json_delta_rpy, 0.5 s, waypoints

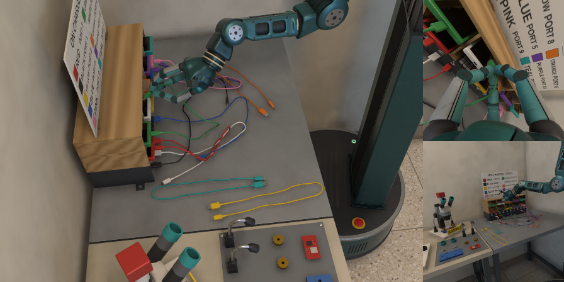R 560 254 197, 92 21 -34, 36 -80 47, 1, tips 0 -8 152, 8 5 154, -8 5 153. Base. Camera 245 1081 1058, 13 -61 -78, -99 -14 -6

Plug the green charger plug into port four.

{"arm": {"position": {"x": -20.0, "y": -4.2, "z": -8.7}, "rotation": {"roll": -0.1, "pitch": 0.2, "yaw": 0.2}, "grip": 0.00, "thumb": {"thumb_x": 0.0, "thumb_y": 2.9, "thumb_z": -1.4}, "index": {"index_x": -5.1, "index_y": -3.1, "index_z": -3.2}, "middle": {"middle_x": 5.2, "middle_y": -2.8, "middle_z": -1.9}}}
